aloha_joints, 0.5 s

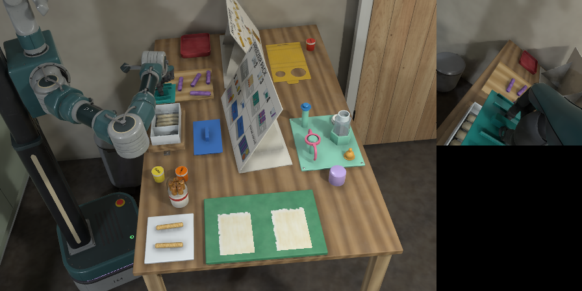R joints 92 65 -87 128 97 -56 -6, 411 -88 981, 0 1 -100, 37 93 1, 2, tips 15 34 124, 16 56 126, 6 45 63, -10 43 56, -22 42 51. Torso joints 652. Base. Camera 161 -1413 1995, 22 67 -71, 92 -39 -8
[1.600, 1.135, -1.521, 2.235, 1.692, -0.974, -0.113, 0.02, 0.015, 0.034, 0.124, 0.016, 0.056, 0.126, 0.006, 0.045, 0.063, -0.010, 0.043, 0.056, -0.022, 0.042, 0.051, 0.652, 0.000, 0.000, 0.000]

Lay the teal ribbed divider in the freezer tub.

[1.470, 1.137, -1.581, 2.235, 1.554, -0.869, -0.136, 0.00, 0.017, 0.048, 0.120, 0.018, 0.042, 0.121, 0.006, 0.045, 0.063, -0.010, 0.042, 0.056, -0.021, 0.041, 0.052, 0.652, 0.000, 0.000, 0.000]
